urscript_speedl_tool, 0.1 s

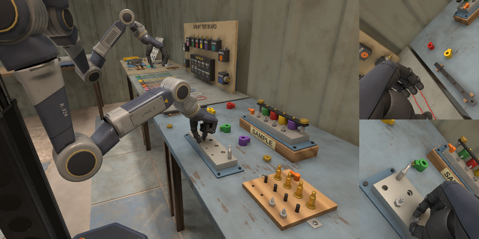R 57 379 672, 0 100 0, 79 0 62, 2, tips 15 34 124, 17 58 125, 7 44 63, -10 42 57, -22 41 52. L -116 174 1055, 0 100 0, -99 0 -15, 39, tips 15 -20 124, 21 -75 125, 4 -74 125, -12 -75 122, -27 -77 109. Base. Camera 425, -2 41 91, 100 5 0

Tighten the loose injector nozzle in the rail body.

speedl(in_tool([0.000, 0.000, 0.000, -0.01, 0.02, 1.90]), a=5) # right
rq_move(255) # right
set_thumb([0.000, 0.000, 0.000]) # right
set_index([0.000, 0.000, 0.000]) # right
set_middle([0.000, 0.000, 0.000]) # right
set_ring([-0.001, 0.010, -0.010]) # right
set_little([-0.004, 0.012, -0.013]) # right
speedl(in_tool([0.000, 0.000, 0.000, 0.00, 0.00, 0.00]), a=5) # left
rq_move(150) # left
set_thumb([0.000, 0.000, 0.000]) # left
set_index([0.000, 0.000, 0.000]) # left
set_middle([0.000, 0.000, 0.000]) # left
set_ring([0.000, 0.000, 0.000]) # left
set_little([0.000, 0.000, 0.000]) # left
set_base([0.000, 0.000, 0.00])
